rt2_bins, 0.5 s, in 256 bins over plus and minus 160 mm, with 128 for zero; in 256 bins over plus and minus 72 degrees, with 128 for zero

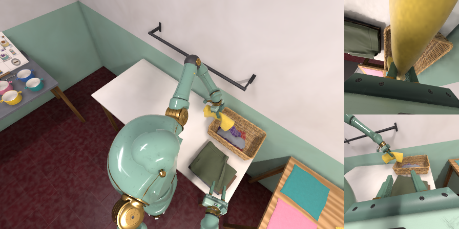R 383 48 344, 0 98 -21, 100 0 1, 48. L 281 553 229, 45 -11 -89, 25 97 0, 19. Base. Camera 159 -195 1288, -16 49 -86, 91 40 6

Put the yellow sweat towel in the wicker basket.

0 128 128 128 128 128 128 143 128 128 128 128 128 128 231 173 119 127
